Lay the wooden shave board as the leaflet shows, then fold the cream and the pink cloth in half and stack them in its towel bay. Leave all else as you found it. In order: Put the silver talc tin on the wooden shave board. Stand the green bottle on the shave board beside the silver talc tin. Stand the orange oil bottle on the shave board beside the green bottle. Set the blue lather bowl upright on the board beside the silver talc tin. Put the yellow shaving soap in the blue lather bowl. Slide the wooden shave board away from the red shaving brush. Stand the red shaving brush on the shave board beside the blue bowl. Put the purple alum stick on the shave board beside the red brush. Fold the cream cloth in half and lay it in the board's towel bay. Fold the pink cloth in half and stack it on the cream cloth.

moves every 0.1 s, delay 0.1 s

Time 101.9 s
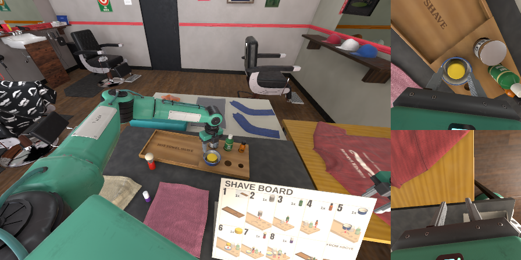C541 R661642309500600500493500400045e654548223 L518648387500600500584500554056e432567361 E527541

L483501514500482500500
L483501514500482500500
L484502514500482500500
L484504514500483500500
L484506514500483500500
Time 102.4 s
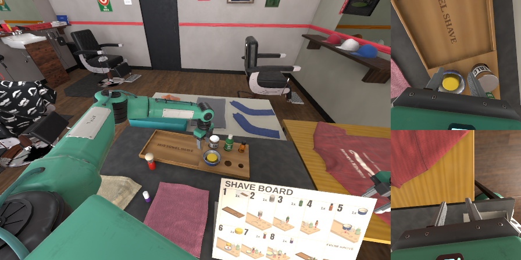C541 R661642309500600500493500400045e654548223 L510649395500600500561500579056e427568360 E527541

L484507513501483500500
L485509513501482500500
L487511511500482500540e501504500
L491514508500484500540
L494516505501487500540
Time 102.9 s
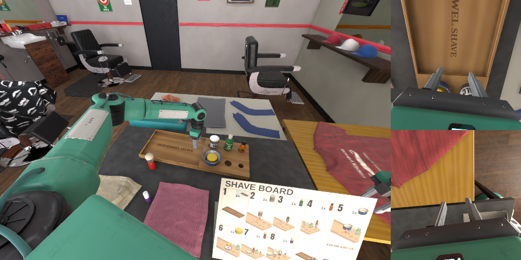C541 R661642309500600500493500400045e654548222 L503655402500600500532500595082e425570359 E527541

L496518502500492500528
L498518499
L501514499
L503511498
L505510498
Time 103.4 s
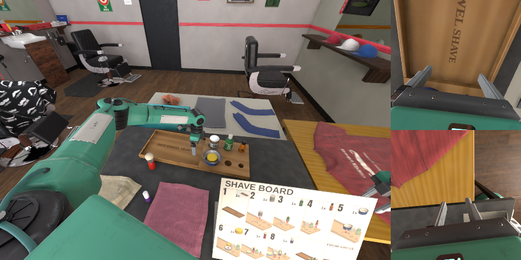C541 R661642309500600500493500400045e654548222 L503664402500600500525500597110e427575359 E527541

L506510497
L508507497
L509503497
L509500497
L509499496
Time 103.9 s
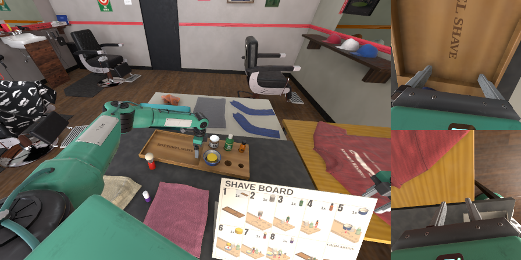C541 R661642309500600500493500400045e654548222 L508668401500600500525500597110e431577359 E527541

L511499496e514498502
L513499496e516499502
L519499494
L525499492
L528499490
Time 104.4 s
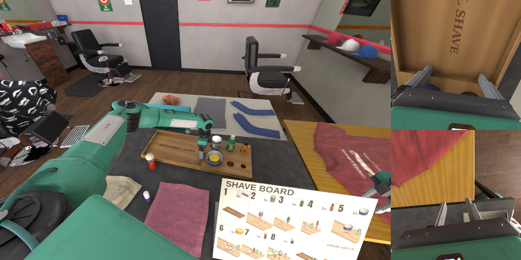C541 R662642309500600500493500400045e655548223 L515668399499600500525500597110e439577360 E527541

L528499490
L528499489
L527499489
L526499489
L526499489e523502499
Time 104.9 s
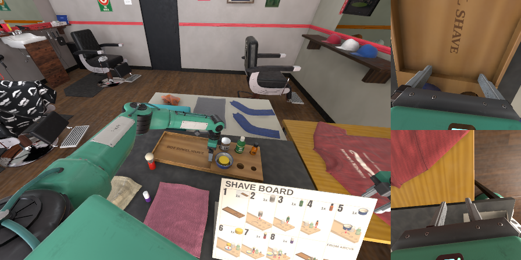C541 R661642309500600500493500400045e655548222 L528668395499600500524500597110e448579360 E527541

L526499489501500499500e524500499
L527499488501499499500
L527499488
L526499488500499498500
L526499487500498498500
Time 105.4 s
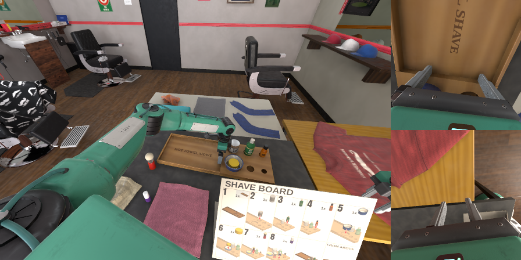C541 R661642309500600500493500400045e654548222 L540668390499600501523500597110e458580359 E527541

L526499486500498499500
L525499486500498499500
L525499486500498499500
L525499486500497499500e523502494
L525499485e523501494
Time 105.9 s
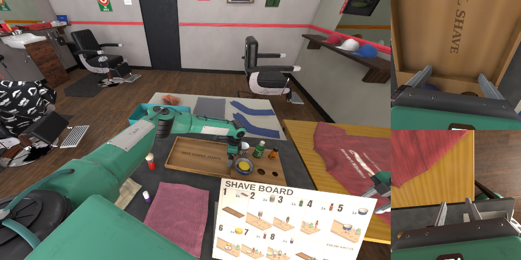C541 R661642309500600500493500400045e655548222 L552668384499600500520500598110e469581356 E527541

L524499485500498499500
L524499485500497499500
L524499485
L524499484500497498500
L524499485
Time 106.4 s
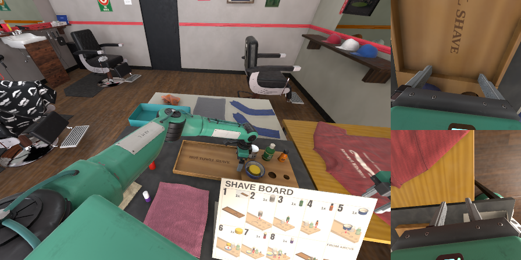C541 R661642309500600500493500400045e654548222 L563668378499600501517499598109e478582353 E527541

L522499486500498499500
L518499488
L513499491499498499500
L508499493
hold
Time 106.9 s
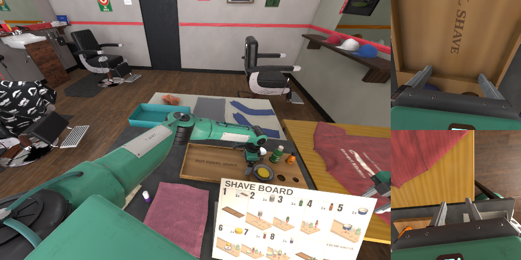C541 R661642309500600500493500400045e654548222 L570668374499600500516500599109e484583350 E527541

L502498497
hold
R499498499 L501498497
R499493499 L495497498e497497502
R499486499 L489495499
R498477499 L488490501
R497472500 L492483501
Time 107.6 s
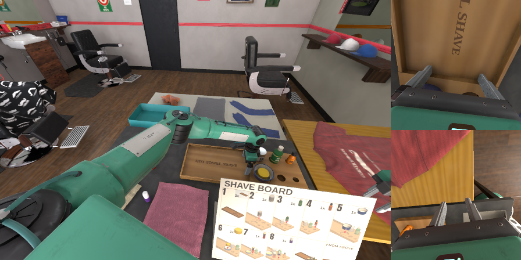C541 R661638309500600500493500400045e654546221 L567667374500600500515500599110e480581353 E527541

R498477500 L496470501
R499485499 L498462500500500500500
R499492499 L499468500e499482504
L499480500
L499490500
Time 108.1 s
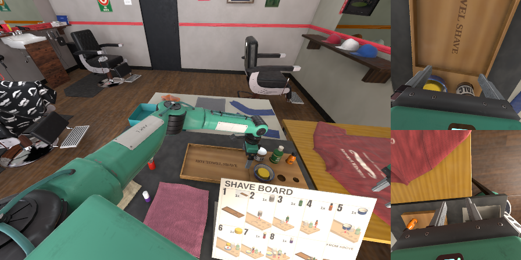C541 R661630309500600501493501400045e654544219 L566652374500600501515499599110e477572356 E527541

hold
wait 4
R498498499
hold
hold
hold
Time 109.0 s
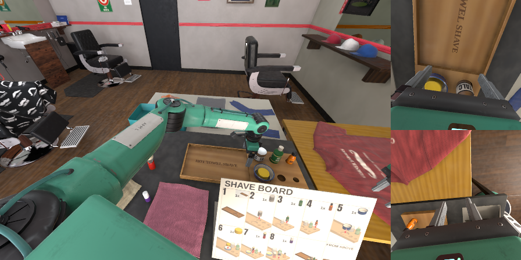C541 R661629309500600500493500400045e654544219 L566650374500600500515500599110e477572356 E527541

B500500503
B501499512
B502499526
B503498539
B504497549
B505497559
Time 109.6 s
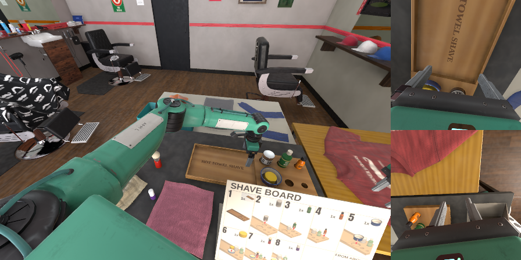C541 R661629310500600500493501400045e654544223 L566650374500600500515500599110e474572356 E527541

B505497567
B506497570
B506497573
B506497573
B505497570
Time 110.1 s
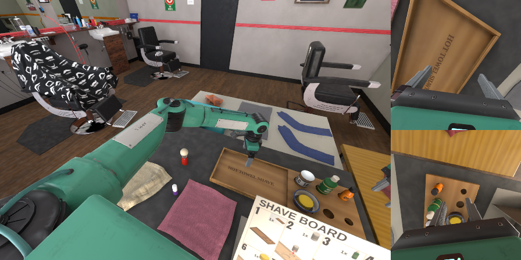C541 R661629309500600500493500400045e654544224 L566650374500600500515500599110e473572355 E527541

B505497565
B504497557
B504498546
B503498535
B502499522
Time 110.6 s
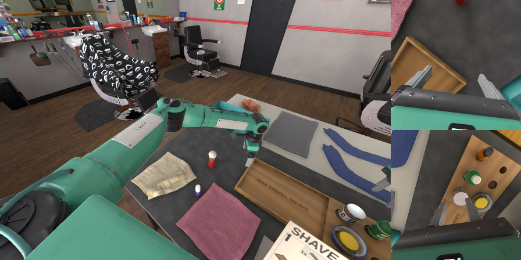C541 R661629309500600500493500400045e654544221 L566650374500600500515500599110e476572355 E527541

hold
hold
hold
hold
L498499500
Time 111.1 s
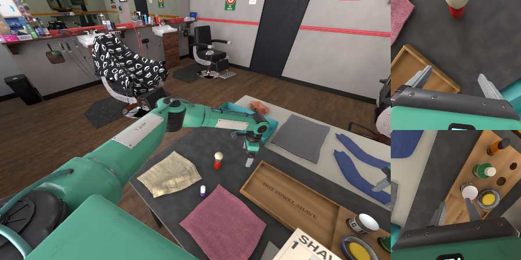C541 R661629309500600500493500400045e654544219 L566650374500600500515500599110e477572356 E527541

hold
hold
hold
E498500
E482500
E452500
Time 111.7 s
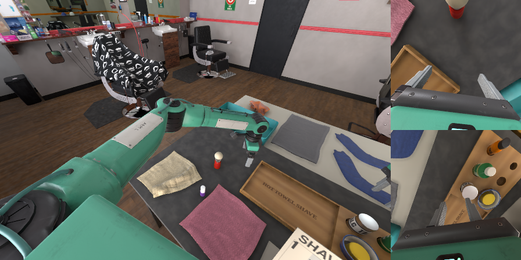C541 R660629310500600500493500400045e654544220 L565650374500600500514500599110e476572356 E526541

E420500
E397500
E392500
E406500
E437500
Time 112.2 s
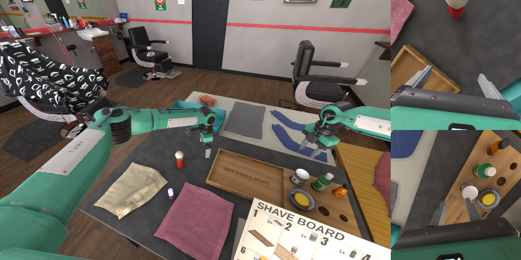C541 R608629374500600500538500408045e642544290 L494650389500600500469500595110e423572332 E500541

hold
hold
hold
hold
hold
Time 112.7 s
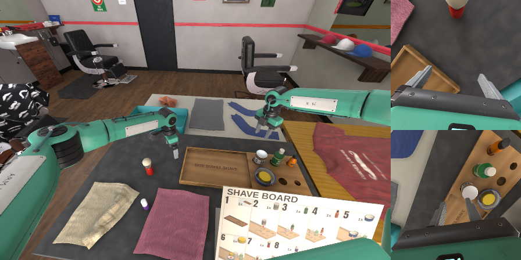C541 R583629389500600500553500415045e631544312 L469650386500600500454500589110e407572318 E491541

hold
R492495497500500500520 L499493492500503500500
R482491496 L498487483500507500500
R468490493 L497484469500511500500
R456493491500501500500 L496486455500514499500
R450495491e476493520 L495488448500516499500e469489488
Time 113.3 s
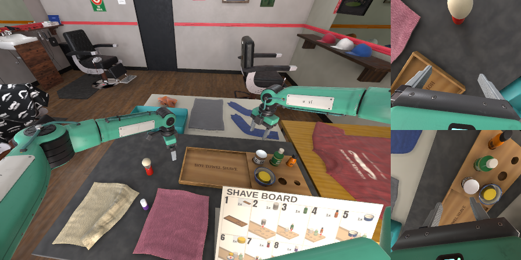C541 R573627388500600500553500415065e626542316 L468645376500600500466500594110e397568315 E491541

R448497490500501499500 L495490446500517500500
R448499490 L496492445499517500500
R448500490500501500500 L497494445499518500500
R449500491 L497495445499518500500e480495488
R448500491501501500500 L496497444499517500500e481495488
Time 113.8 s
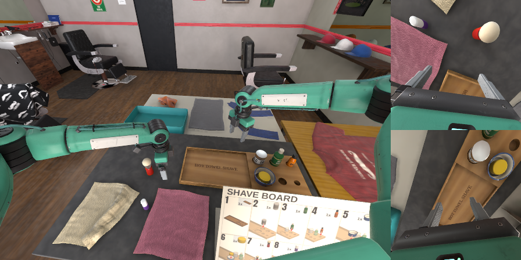C541 R545627383501600500551500414065e612540327 L466641347500600501498499600110e382564308 E491541

R448501491 L496498444499517500500e484497489
R448502490500501500500 L496500444499517500500e484500489
R449502490e460501517 L496503446499517500500e486502491
R449502491500501501500e459501515 L497506451500516500500e491504493
R449502491e458502514 L498508463500512500500e494505496
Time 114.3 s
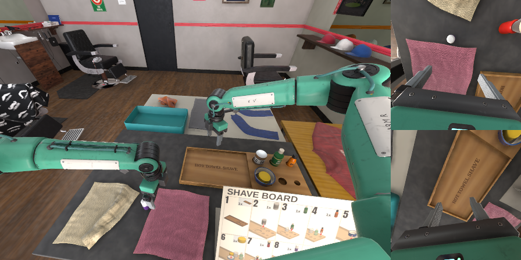C541 R516628378501600500549500413065e591539337 L464642318500600500530500595110e375564302 E491541

R449503491501501500500 L499510477499508500500
R449504492 L500507489499504500500
R449505491500501500500
R450504491 L500499499
R450504491501501501500
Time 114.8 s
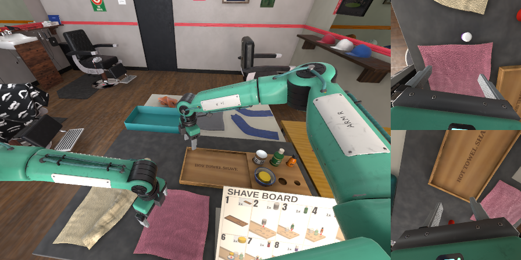C541 R487631374501600500548500412065e567542342 L463645309500600500540500592110e374566302 E491541

R450505491e451507501
R449505491500501500500e450509498
R449506491500501500500
R450508491
R452509492501501501500
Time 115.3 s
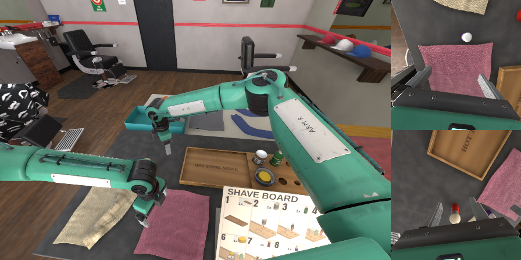C541 R458634369501600500546499411065e540548341 L463645309500600500540500592110e375566302 E491541

R456510492
R468510493
R481509496
R492505498
hold
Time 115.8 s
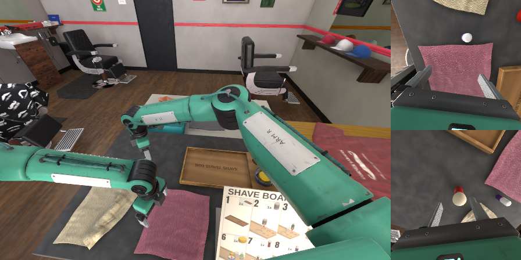C541 R440640366500600500545500411065e525555337 L464645309500600500540500592110e375566302 E491541

hold
R502499500500501500500
hold
R501499499
hold
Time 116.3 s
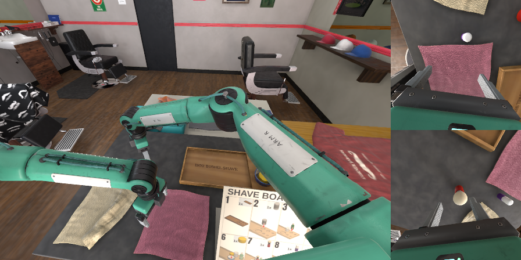C541 R440640366500600500544500410065e525555337 L464645309500600500540500592110e375566302 E491541

hold
R503498499 L502499499
hold
L502500499
hold
hold
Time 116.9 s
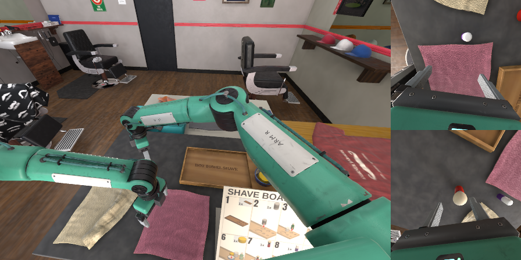C541 R440640366500600500544500410065e525555337 L464646309500600500540500592110e375566302 E491541

hold
R500503494
R498509489
R497516490
R498523493
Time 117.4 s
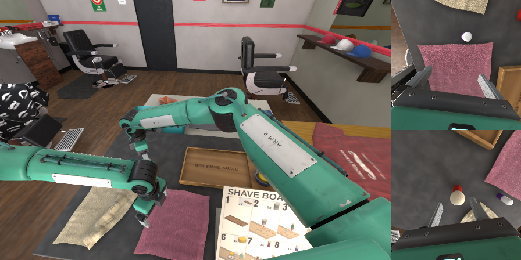C541 R439644363500600500544500410065e524557337 L464646309500600500540500592110e375566302 E491541

R500528497 L501499500
R501529499
R501527499
R501524499
R501519500
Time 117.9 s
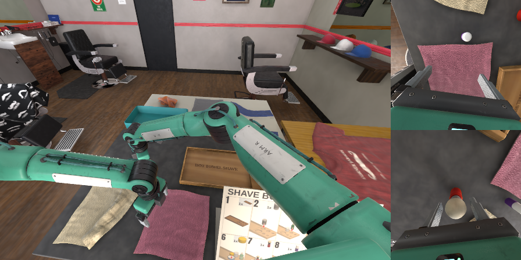C541 R439660362500600500544500410065e521567335 L464645309500600500539500592110e375566302 E491541

R501513499
R502506499
R502501499
hold
R501499499501500500460
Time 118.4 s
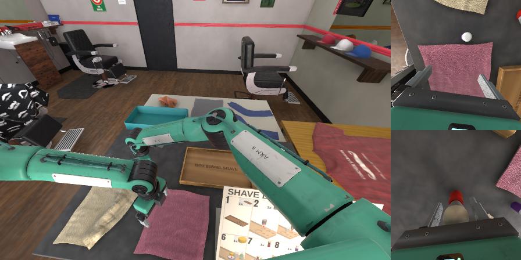C541 R439664362500600500544500410065e520570334 L464645309500600500540500592110e375566302 E491541

R501499499501500500460
R501498499500500500460
R501498499500499500490
R501497499500500500490
R501490499500500500490
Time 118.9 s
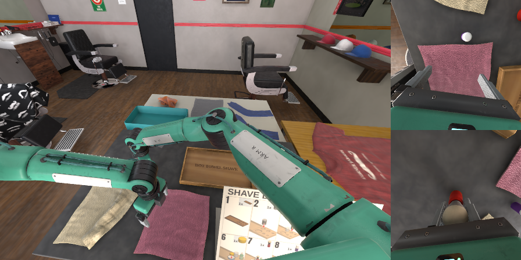C541 R439664362500600500544500410040e520569334 L464645309500600500540500592110e375566302 E491541

R504482499e503488503
R520478497e520478510
R537478496
R548481495
R552486494499501500500
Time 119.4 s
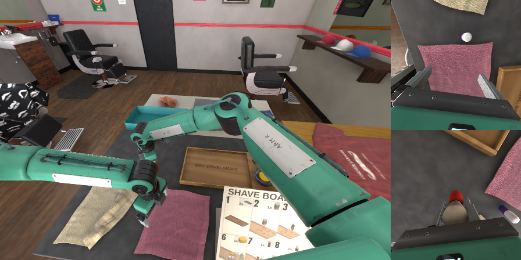C541 R452654361500600501545501411040e535557340 L464645309500600500540500592110e375566302 E491541

R554489494
R553491494
R553492494
R554492494500501500500e546486501
R554493493e547486498
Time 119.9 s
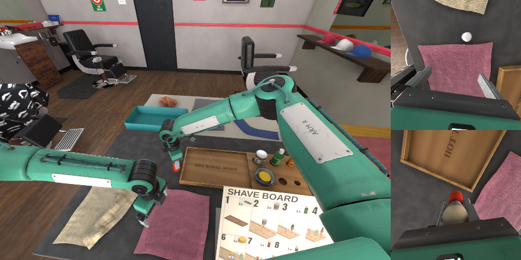C541 R481649359500600501544501410040e562548343 L464645309500600500540500592110e375566302 E491541

R554493494e548488495
R553493494499500500500e547491493
R552494494e545492491
R552494494
R552495494
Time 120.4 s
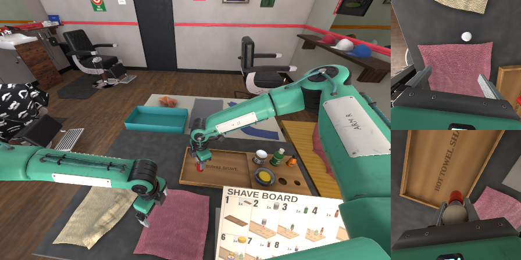C541 R510646356500600501544501410040e589541338 L464645309500600500540500592110e375566302 E491541

R552495494e551505482
R552496493e552511479
R552497494500501500500e548508476
R551497494e549512472
R551496494e547514469
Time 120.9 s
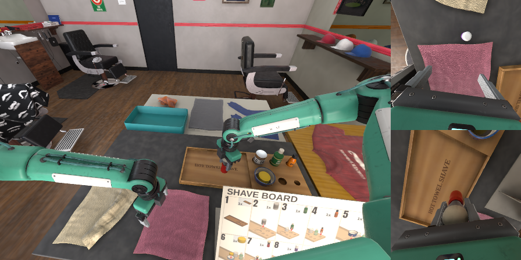C541 R539644353500600501543501410040e618545324 L464645309500600500540500592110e374566302 E491541

R552497494
R551498495e539511465
R550498494e539515461
R551499494499501500500e534511461
R551500495
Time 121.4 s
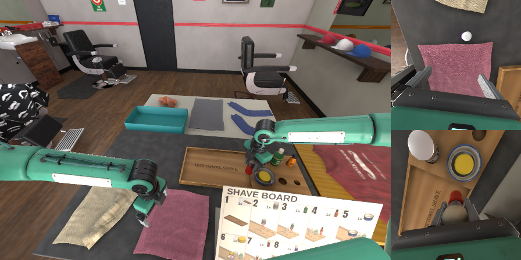C541 R568643351500600500542500409040e641551303 L463645309500600500540500592110e374566302 E491541

R551501495
R551502495
R550503495
R549506495
R543512495
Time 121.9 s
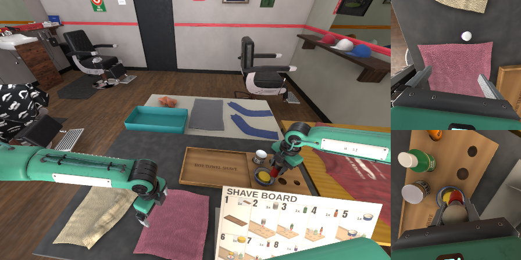C541 R597646348500600500542500409040e653556281 L463645310500600500540500592110e374566302 E491541

R534516496500501500500
R520517498
R506515499
R499508499
R499501499
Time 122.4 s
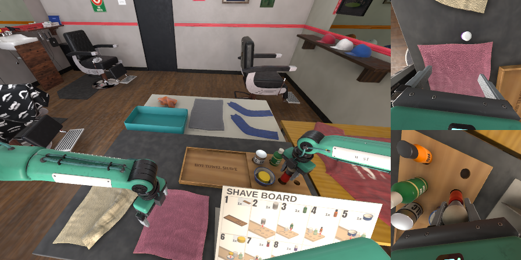C541 R607654347500600500541500409040e654558277 L463645310500600500539500592110e374566302 E491541

hold
hold
hold
hold
R498499500
R497499500
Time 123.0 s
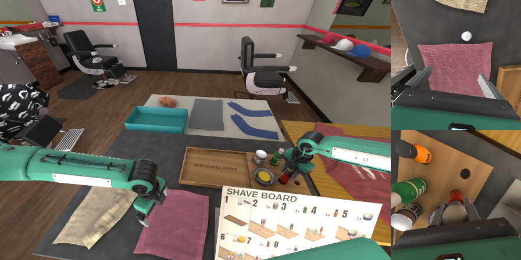C541 R607654348500600500541500409040e654558277 L463645310500600500540500592110e374566302 E491541

R497498499
hold
hold
hold
R500500499
R500503498
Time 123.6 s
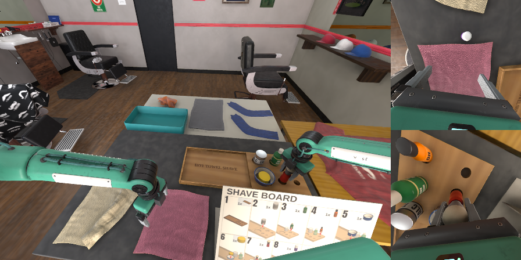C541 R607654348500600500541500409040e654558277 L463645310500600500540500592110e374566302 E491541

R499504497
R499504498
R499504498
R499504499
R499504499
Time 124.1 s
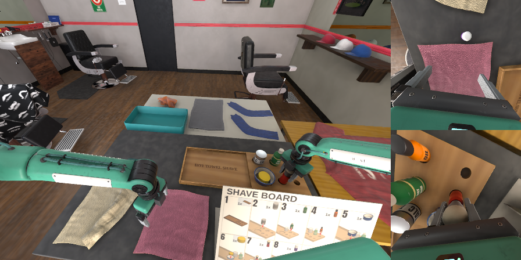C541 R607657347500600500541500409040e654559278 L463645310500600500540500592110e374566302 E491541

R500504499
R500504499
R499504499
R499504499
R499504499
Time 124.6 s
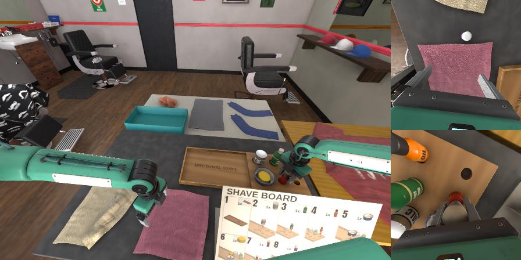C541 R607660347500600500541500409040e653559280 L463645310500600500540500592110e374566302 E491541

R499504499
R500504499
R499498499
hold
R500499499
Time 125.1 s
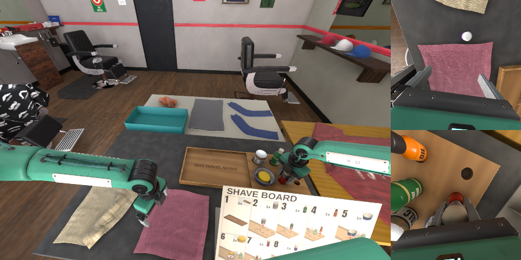C541 R607661348500600500541500409040e653559280 L463646310500600500540500592110e374566302 E491541

hold
hold
hold
R499499499500500500516 L493494498
R499498499 L484488497
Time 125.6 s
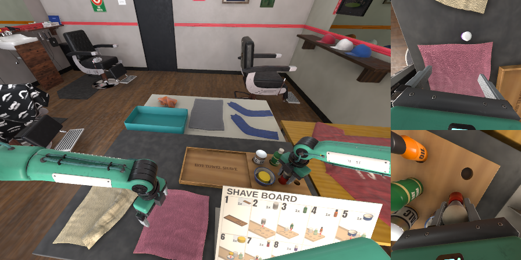C541 R607661347500600500541500409040e653559280 L463645310500600500540500592110e373565301 E491541

R499494499 L470486494
R499488498 L457487491
R499478498 L450489490e460488455
R499467499 L448491490e461487450
R500457499e502498495 L449493490e465490447
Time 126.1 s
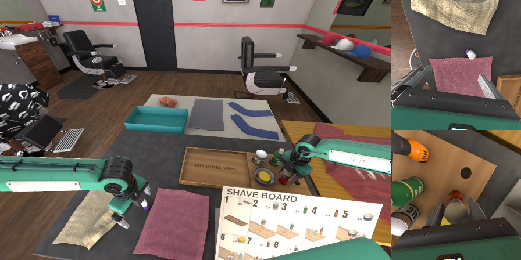C541 R607654347500600500541500409056e655558276 L442638306500600500540500592110e353558280 E491541

R496453500e503496490 L449494491e469494444
R479464502e498495507 L447496491e474496440
R460479506e490492528 L447497490e478497440
R450490509e484490541 L447498491e483499441
R448496509500500499500 L447499492
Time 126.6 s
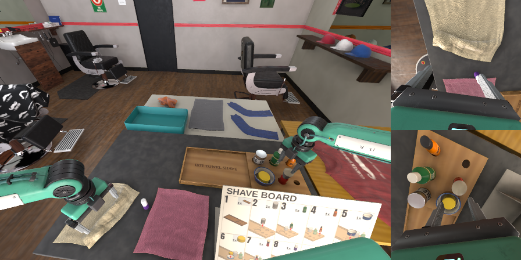C541 R595636350500600500541500409056e652555283 L414636302500600500540500592110e339557247 E491541

R447498506 L448499491
R447499505501500500490 L448500490
R448500504e471493543 L450503490
R449500503e469492541 L454506491
R448500502 L466509494
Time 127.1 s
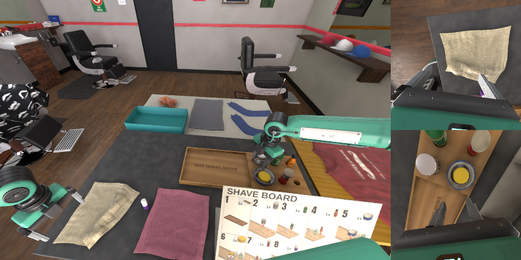C541 R565636354501600501541500409046e638551307 L385637297500600500540500592110e337559219 E491541

R448502500 L480510496
R448502499 L491506498
R449502497e460499534
R449502495e457499532 L501499499501500500500
R449503494500500500500e457501529
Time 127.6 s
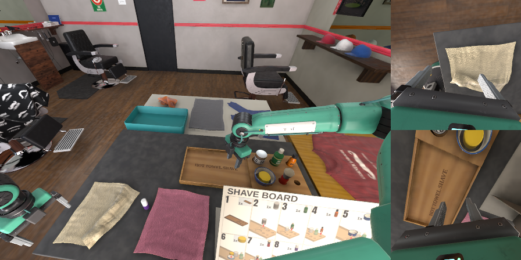C541 R536638353500600500541500409046e617551326 L377641296500600500540500592110e337559216 E491541

R449504492e456504526
R449503490e453504524
R449503489
R450504487501501501500
R451505485
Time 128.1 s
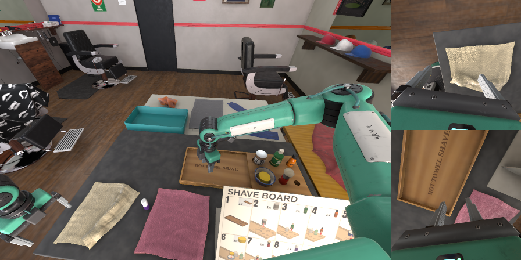C541 R506641348501600500541499409046e592553339 L377641296500600500540500592110e338559216 E491541

R451504484
R452505482e450505509
R453505480 Le500501503
R453505479e450508504 L501498499
R452505478e451512502
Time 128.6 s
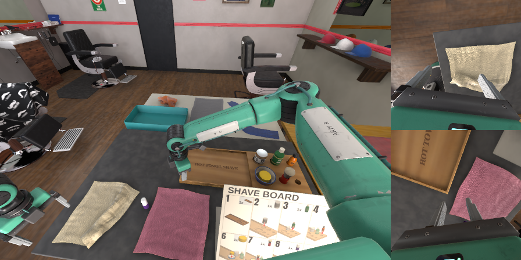C541 R479642338500600500540500408046e564555344 L378640296500600500540500592110e338559215 E491541

R455509477501500500500
R455507477
R456509476
R460510477
R470510483
